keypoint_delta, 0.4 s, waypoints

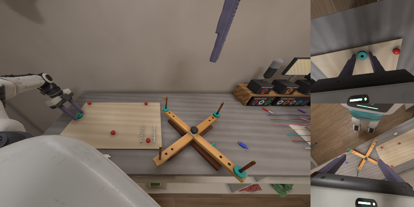R 170 54 165, 0 100 0, -81 0 58, 128. L -508 499 474, 26 97 -2, 7 0 100, 52. Base. Head 36 40. Camera 527, 0 64 76, 100 0 0

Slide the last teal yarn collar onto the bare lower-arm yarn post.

R500500500 L500502499498499463503500543 B500500500
